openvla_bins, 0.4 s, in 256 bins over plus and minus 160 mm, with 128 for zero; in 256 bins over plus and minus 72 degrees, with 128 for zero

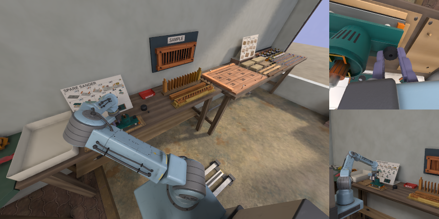R -336 90 791, -1 72 69, -54 58 -61, 24. Base. Camera 686, 0 -72 -70

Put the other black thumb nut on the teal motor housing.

131 131 126 128 168 165 63 128 128 128
